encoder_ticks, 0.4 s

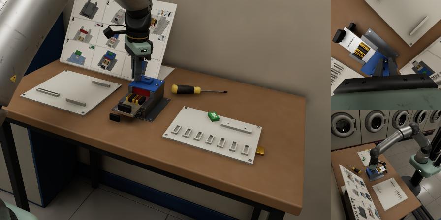R joints 5 43 8 76 -6 62 46, 660 -6 83, 0 0 -100, 69 73 0, 14. Torso joints 478. Camera -150 -404 513, 80 29 -52, 38 -92 7
2108,2533,2135,2910,1983,2752,2577,14,478

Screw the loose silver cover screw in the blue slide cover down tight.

2186,2548,2266,2908,1882,2764,2020,14,478
